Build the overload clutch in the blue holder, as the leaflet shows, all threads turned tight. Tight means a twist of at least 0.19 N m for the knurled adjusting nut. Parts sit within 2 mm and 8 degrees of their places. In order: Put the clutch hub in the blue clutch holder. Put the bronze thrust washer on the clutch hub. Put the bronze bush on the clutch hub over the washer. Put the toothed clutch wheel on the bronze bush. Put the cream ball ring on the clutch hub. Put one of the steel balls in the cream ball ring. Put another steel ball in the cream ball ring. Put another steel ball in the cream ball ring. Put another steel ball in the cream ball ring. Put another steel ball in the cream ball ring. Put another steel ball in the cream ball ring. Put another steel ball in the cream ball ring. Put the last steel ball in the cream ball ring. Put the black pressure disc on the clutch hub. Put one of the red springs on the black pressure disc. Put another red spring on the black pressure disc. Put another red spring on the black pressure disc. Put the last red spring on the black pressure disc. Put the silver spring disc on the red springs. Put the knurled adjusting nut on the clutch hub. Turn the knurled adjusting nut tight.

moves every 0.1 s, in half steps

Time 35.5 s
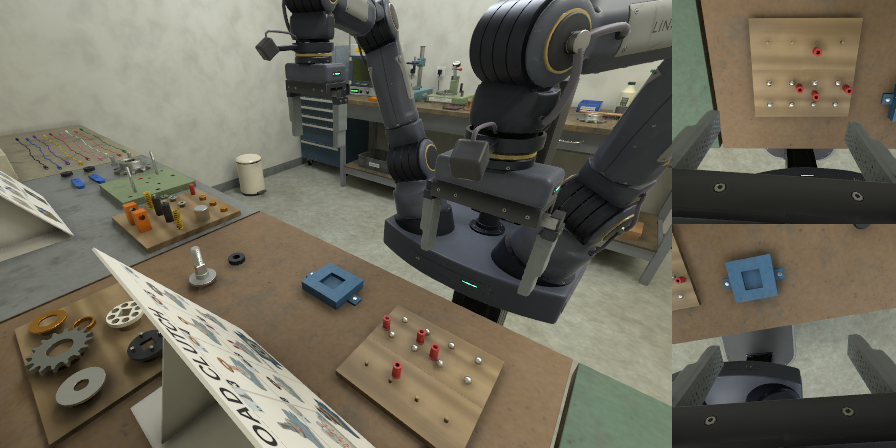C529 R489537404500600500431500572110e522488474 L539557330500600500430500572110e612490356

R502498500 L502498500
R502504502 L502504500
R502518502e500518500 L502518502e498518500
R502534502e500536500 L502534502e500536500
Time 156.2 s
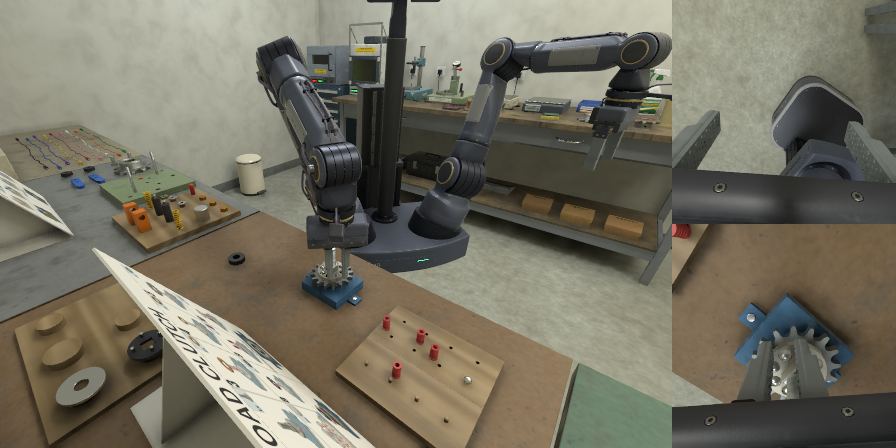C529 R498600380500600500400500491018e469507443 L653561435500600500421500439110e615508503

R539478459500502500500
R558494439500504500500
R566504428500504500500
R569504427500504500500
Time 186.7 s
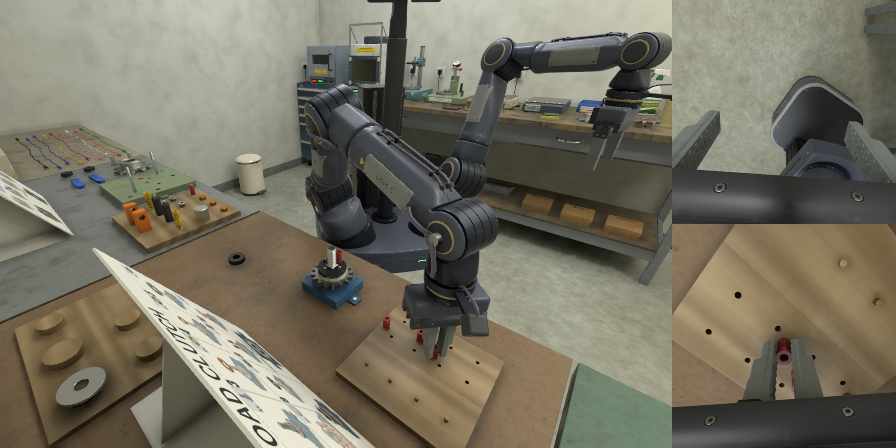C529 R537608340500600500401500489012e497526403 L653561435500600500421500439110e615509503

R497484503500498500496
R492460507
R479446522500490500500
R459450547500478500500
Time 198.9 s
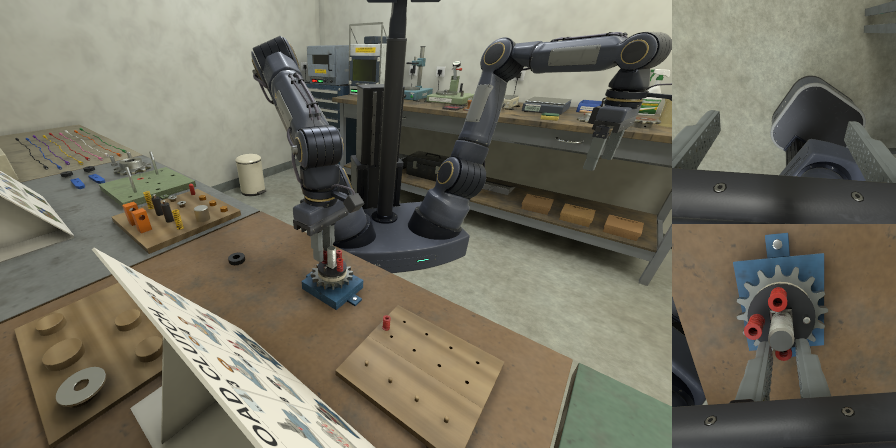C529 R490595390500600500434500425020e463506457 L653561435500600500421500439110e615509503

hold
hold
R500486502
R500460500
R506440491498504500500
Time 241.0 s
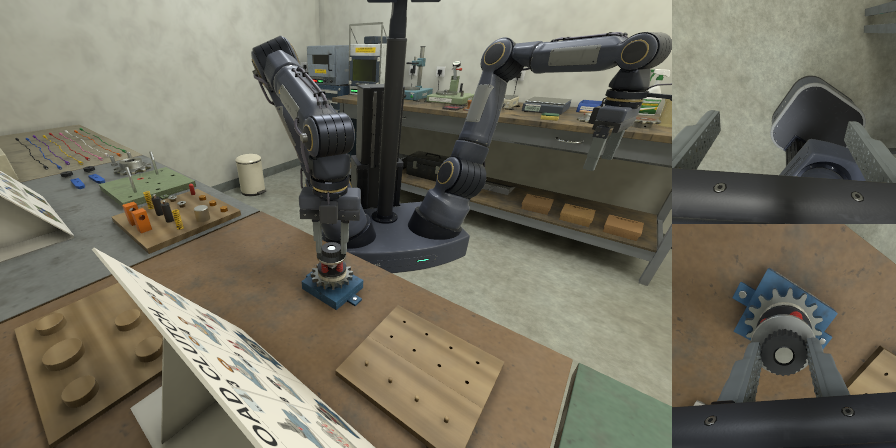C529 R495589387500600500600500491039e464506454 L653561435500600500421500439110e615509503

R498500502500582500500
R498500502500600500500
R498500502500602500500
R498500502500604500500
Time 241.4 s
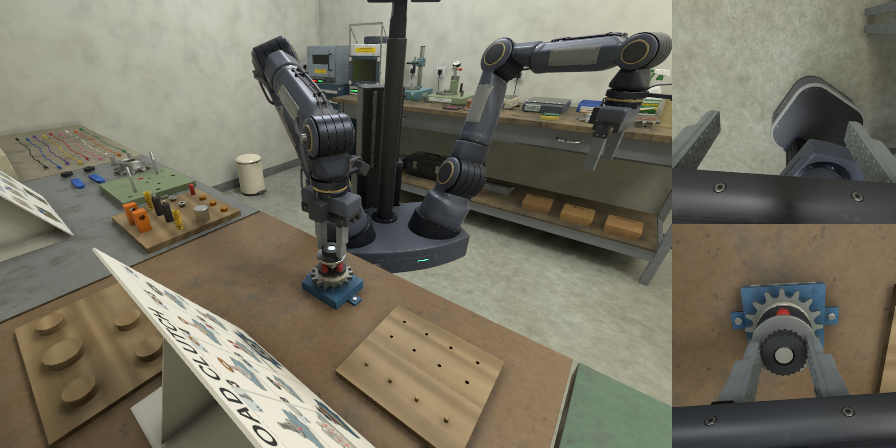C529 R495589387500600500571500430039e464506454 L653561435500600500421500439110e615509503

R498500502500606500500
R496500501500606500500
R496500501500606500500
R496500501500606502500
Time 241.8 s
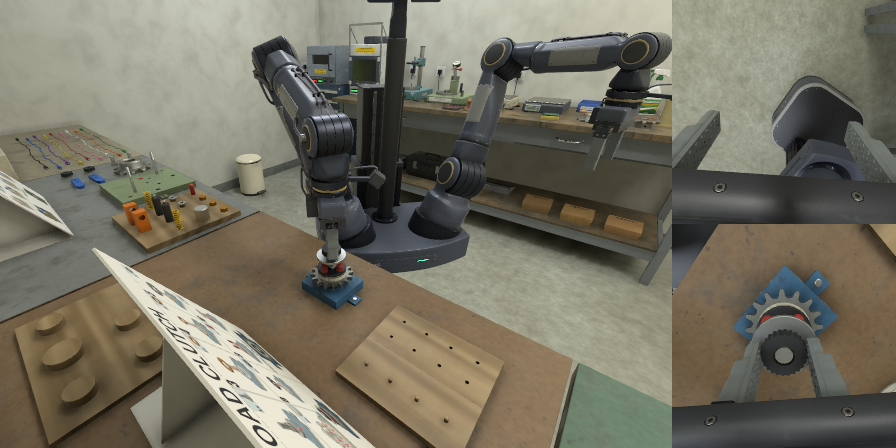C529 R495589386501600500500500400039e464506454 L653561435500600500421500439110e615509503

R496500501500604502500
R495500503500602500500
R497500503500606500500
R497500503500604502500
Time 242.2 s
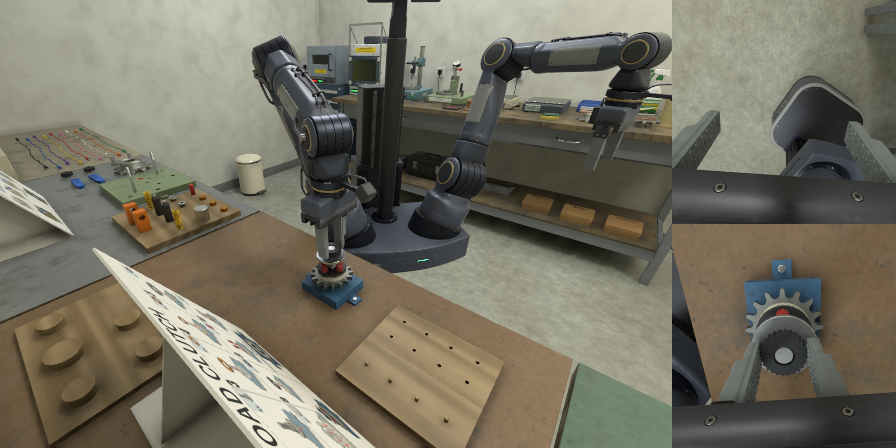C529 R495589386501600499430500429039e464506455 L653561435500600500421500439110e615509503

R497500503502604502500
R497500503500606500500
R497500503500606500500
R497500503502606500500
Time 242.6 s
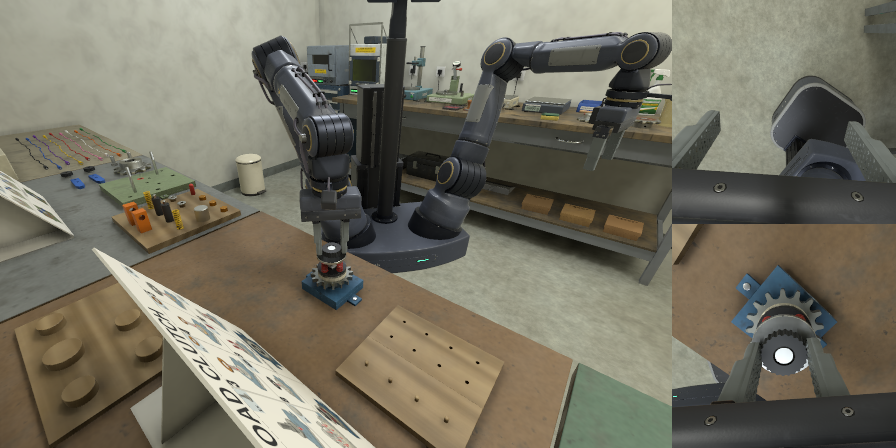C529 R495589386501600499400501500039e464506455 L653561435500600500421500439110e615509503

R497500503502604500500
R497500503500604502500
R497500503500602500500
R497500503502604500500
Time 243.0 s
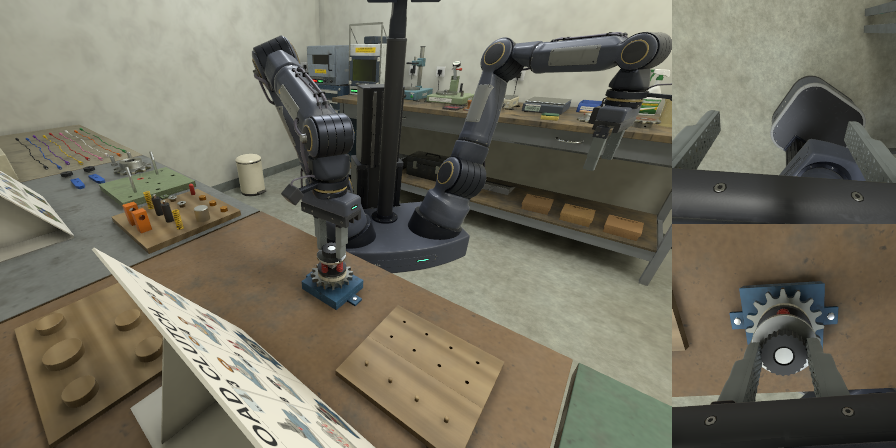C529 R495589386500600499429501571039e464506455 L653561435500600500421500439110e615509503

R499500504502602500500
R499500504500604500500
R499500504500602500500
R499500504502602500500
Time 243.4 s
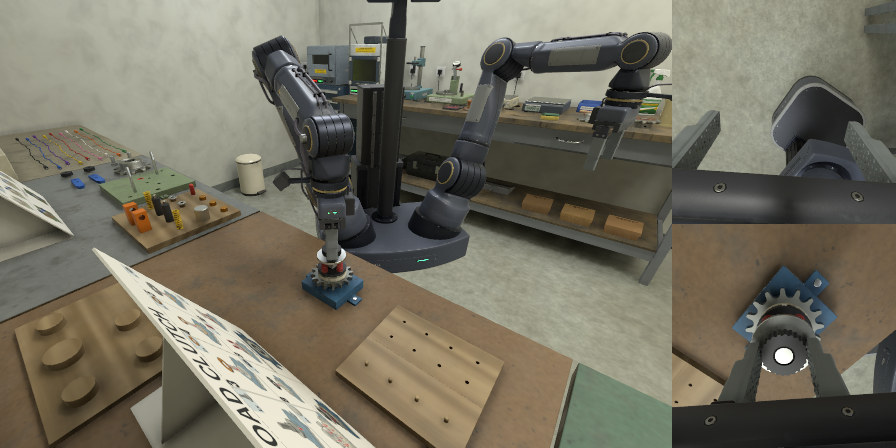C529 R495589386500600500500500600039e464506454 L653561435500600500421500439110e615509503

R499500504502602500500
R500500502500604500500
R500500502500594500500
R500500502500560500500
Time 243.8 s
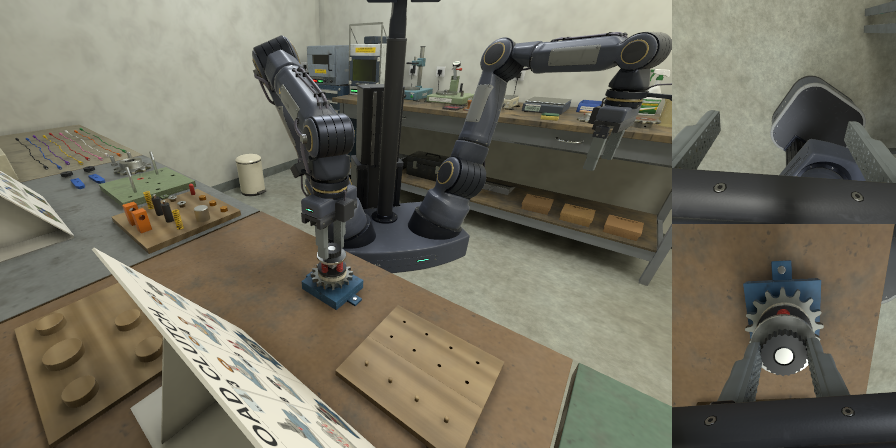C529 R495589386500600500569500573039e464506454 L653561435500600500421500439110e615509503

hold
hold
hold
R498500502500500500513
hold
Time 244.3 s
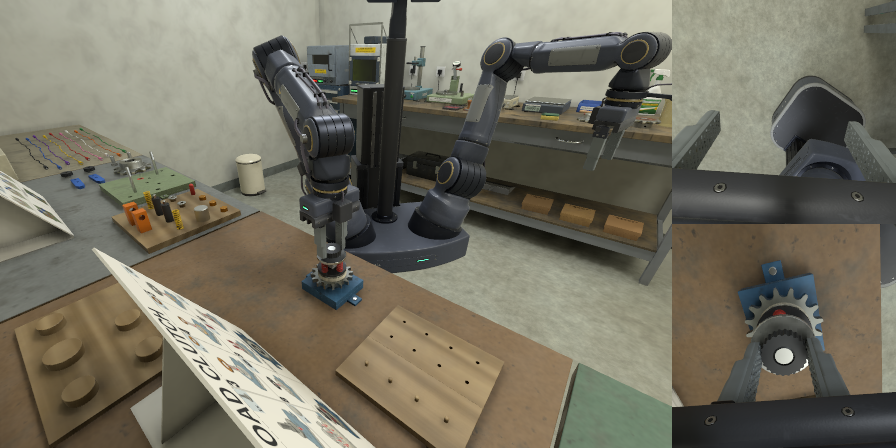C529 R495589386500600500575500566039e464506454 L653561435500600500421500439110e615509503

hold
hold
R500500502500476500500
R500498502500436500500
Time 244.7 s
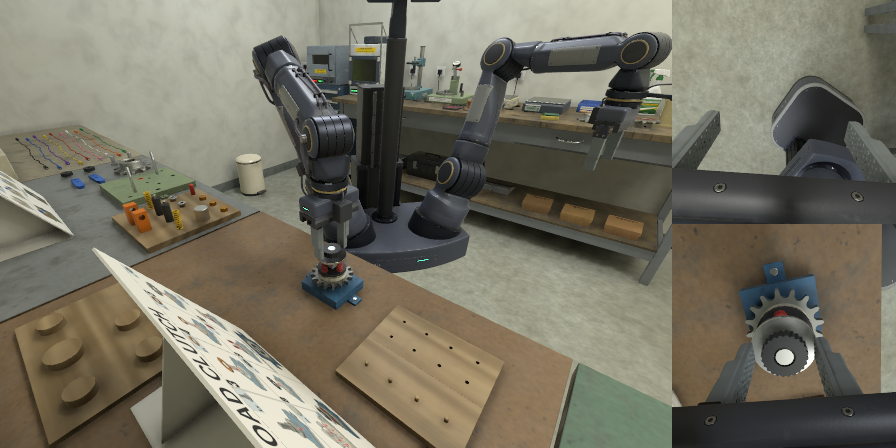C529 R495590387500600500571500571052e464506454 L653561435500600500421500439110e615509503

R500498500500406500500
R500498500500396500500
R500500502500396500500
R500500502500396500500
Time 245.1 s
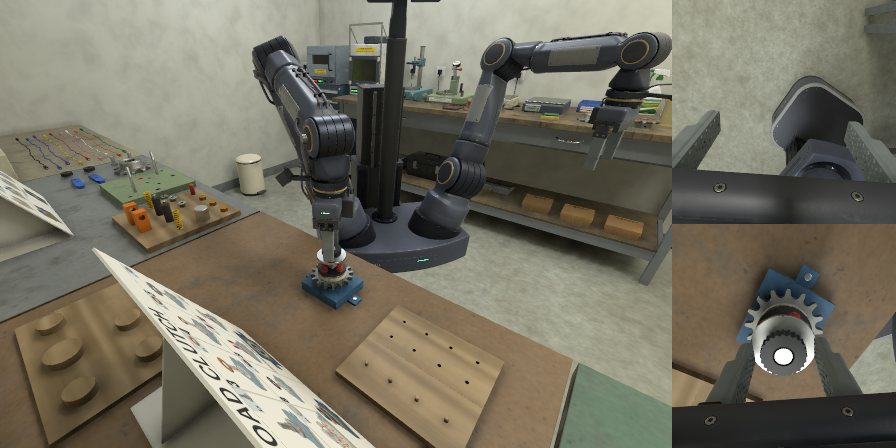C529 R495590387499600500504500600052e464506454 L653561435500600500421500439110e615509503

R500500502500398500500
R500500502500400500500
R500498502500398500500
R500498500500398500500
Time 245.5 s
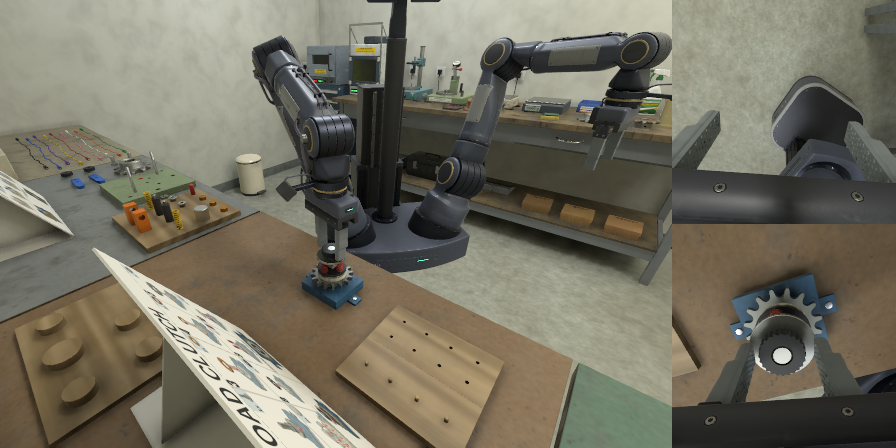C529 R495590387500600499433500574052e464506455 L653561435500600500421500439110e615509503

R498498500500396500500
R500500502500396500500
R500500502500396500500
R500500502500400500500
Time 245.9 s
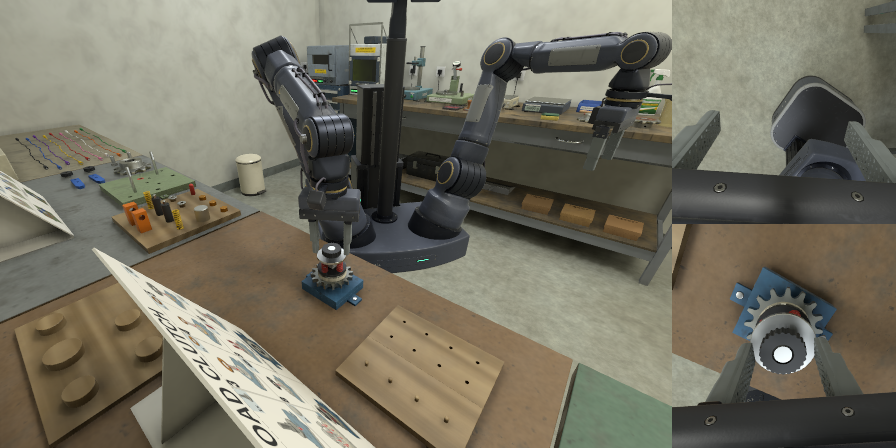C529 R495590387500600499400500504052e464506455 L653561435500600500421500439110e615509503

R500498502500398500500
R498498502500398500500
R498500500500396500500
R500500500500398500500
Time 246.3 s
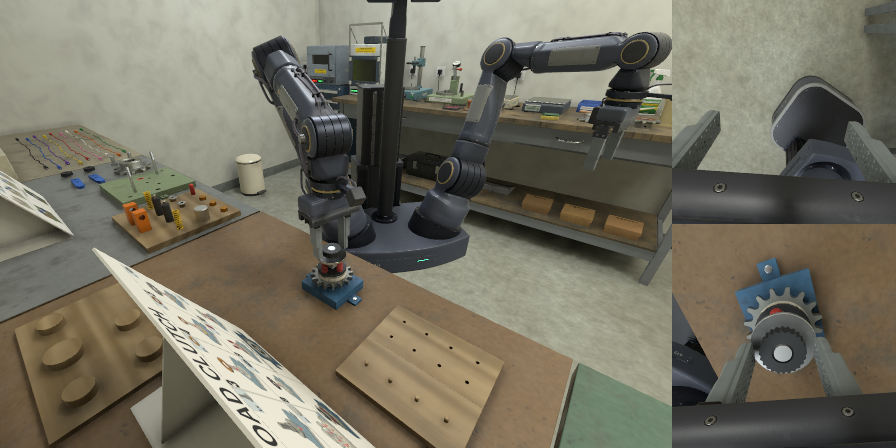C529 R495590386501600500426500433052e464506455 L653561435500600500421500439110e615509503

R500498502500396500500
R500498502500398500500
R500500502500398500500
R500500502498398500500
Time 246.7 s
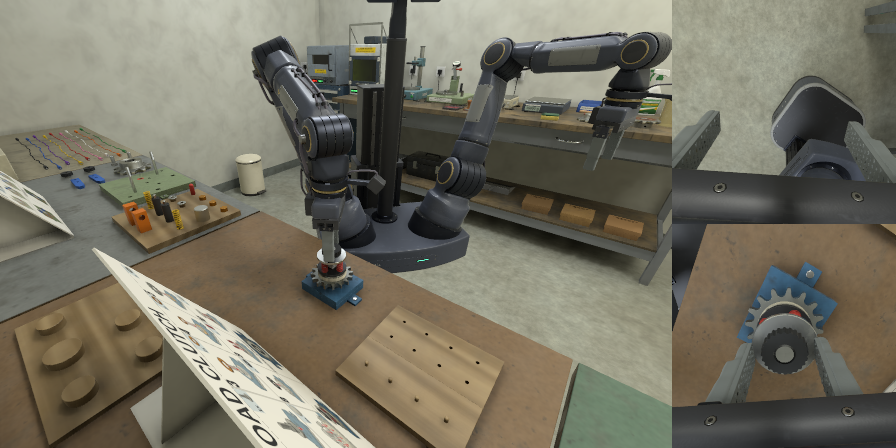C529 R495590387501600501497501400052e464506454 L653561435500600500421500439110e615509503

R498500502498400500500
R498498502500400500500
R500498500500396500500
R500500500500396500500
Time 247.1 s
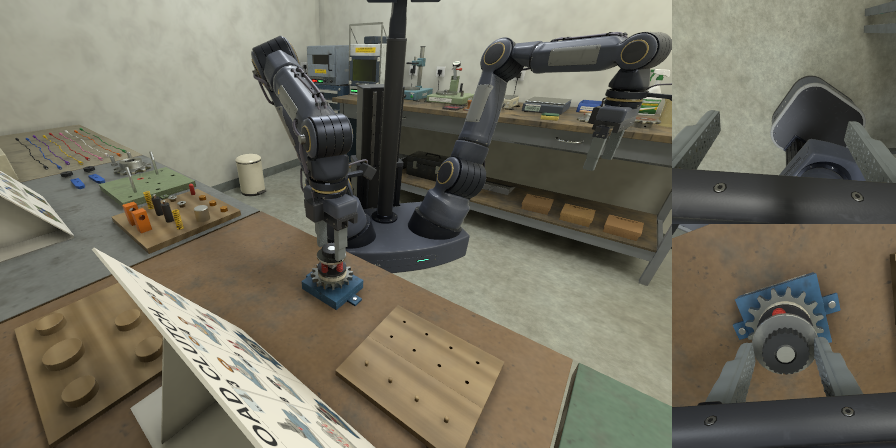C529 R495589386501600501567500426052e464506454 L653561435500600500421500439110e615509503

R500500502500396500500
R500498502498398500500
R500498502498420500500
R500500502500462500500
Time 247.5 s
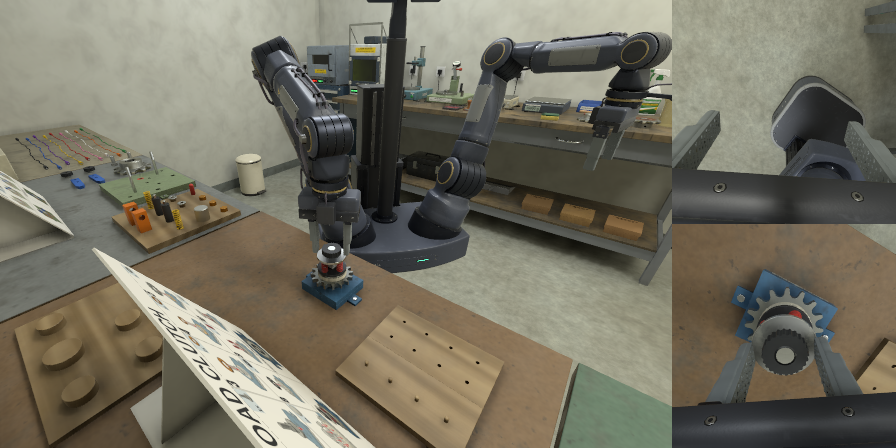C529 R495589387500600500599500489052e464506454 L653561435500600500421500439110e615509503

hold
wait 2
R498498502500500500476
hold
hold
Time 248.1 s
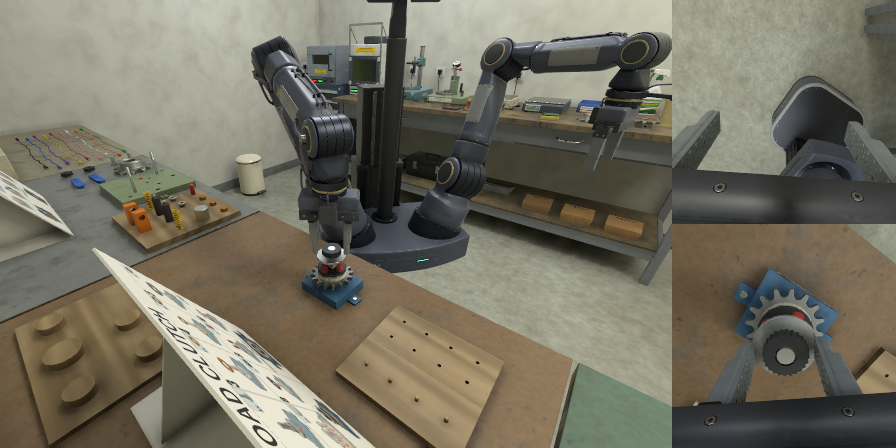C529 R495590387500600501600500493052e464506454 L653561435500600500421500439110e615509503

hold
hold
R498500502
R498500502500524500500
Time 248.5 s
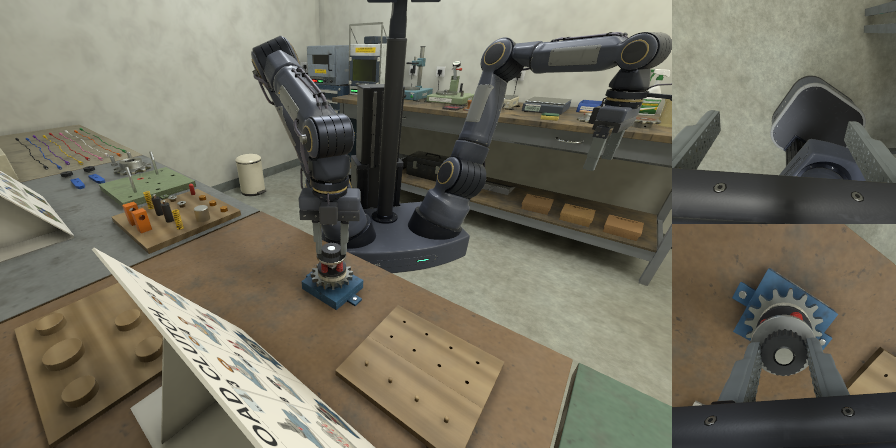C529 R495589387500600501600500493038e464506454 L653561435500600500421500439110e615509503

R498500502500566500500
R498500502500594500500
R498500502500602500500
R498500502500604500500
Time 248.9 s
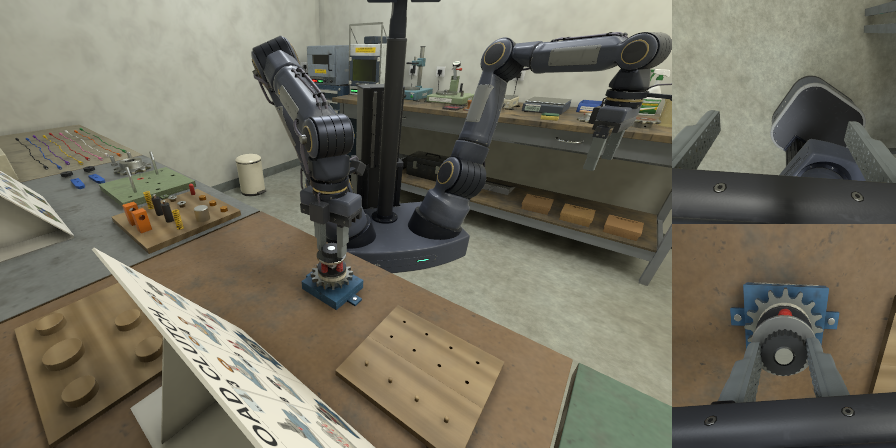C529 R495590387501600501577500436038e464506454 L653561435500600500421500439110e615509503

R498500502500602500500
R498500502500604502500
R496500501500606502500
R496500501500606500500
